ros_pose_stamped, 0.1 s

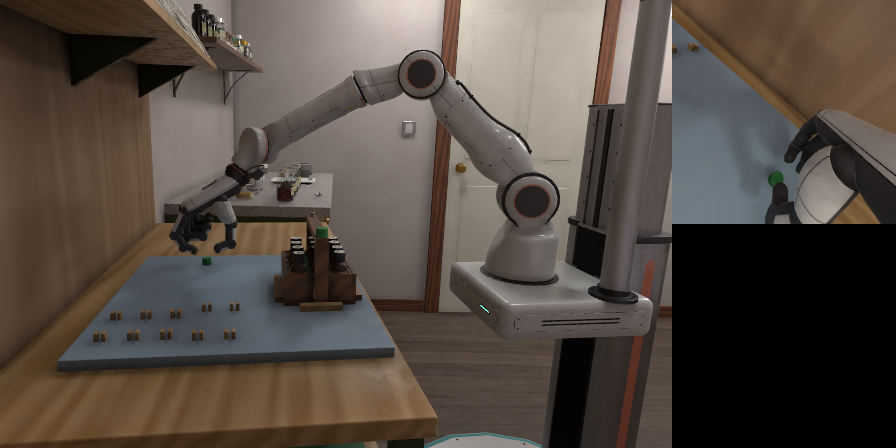R 782 -156 44, 0 0 -100, 99 14 0, 20, tips 24 38 155, 24 95 156, 9 62 105, -14 57 94, -30 55 84. Base. Camera 626 1004 365, -13 -97 -21, -99 13 2
pose: {position: {x: 0.7816, y: -0.1562, z: 0.0444}, orientation: {x: -0.657, y: -0.754, z: 0.002, w: 0.001}}
gripper: {position: 0.0198}
thumb: {thumb_x: 0.0237, thumb_y: 0.0375, thumb_z: 0.1549}
index: {index_x: 0.0242, index_y: 0.0953, index_z: 0.1562}
middle: {middle_x: 0.0091, middle_y: 0.0619, middle_z: 0.1055}
ring: {ring_x: -0.0140, ring_y: 0.0573, ring_z: 0.0937}
little: {little_x: -0.0303, little_y: 0.0553, little_z: 0.0843}
base: {forward: 0.0000, left: 0.0000, turn_left: 0.000}

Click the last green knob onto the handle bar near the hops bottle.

pose: {position: {x: 0.7815, y: -0.1562, z: 0.0270}, orientation: {x: -0.657, y: -0.754, z: 0.002, w: 0.002}}
gripper: {position: 0.0127}
thumb: {thumb_x: 0.0236, thumb_y: 0.0425, thumb_z: 0.1549}
index: {index_x: 0.0242, index_y: 0.0904, index_z: 0.1562}
middle: {middle_x: 0.0091, middle_y: 0.0620, middle_z: 0.1050}
ring: {ring_x: -0.0141, ring_y: 0.0573, ring_z: 0.0939}
little: {little_x: -0.0299, little_y: 0.0554, little_z: 0.0843}
base: {forward: -0.0001, left: 0.0001, turn_left: 0.000}
